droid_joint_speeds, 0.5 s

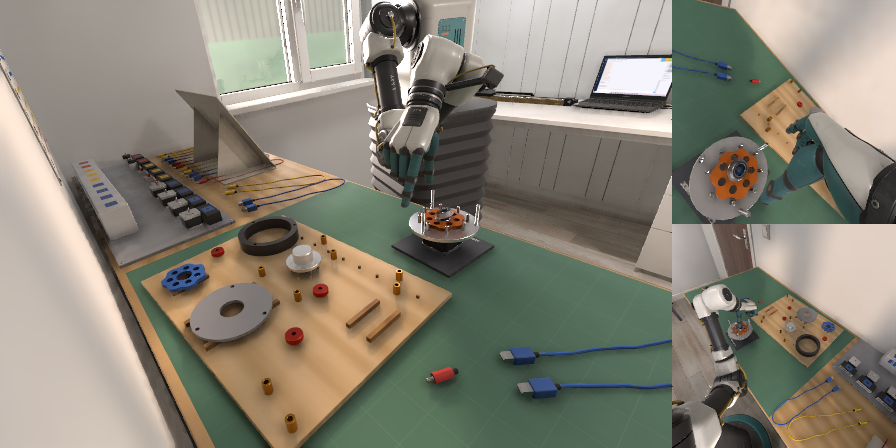R joints 30 9 107 -21 -109 39, 491 -353 137, 0 0 -100, 60 -80 0, 67, tips 15 -9 124, 15 102 125, 6 44 74, -10 40 66, -21 39 60. Torso joints 353. Base. Camera 983 -661 387, -84 25 -48, 34 94 -9

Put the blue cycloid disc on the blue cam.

[-0.23, 0.81, -0.03, 0.76, 0.10, 0.49, 0.30, 0.000, 0.000, 0.000, 0.000, 0.000, 0.000, 0.000, 0.000, 0.000, 0.000, 0.000, 0.000, 0.000, 0.000, 0.000, 0.000, 0.000, 0.000, 0.000]
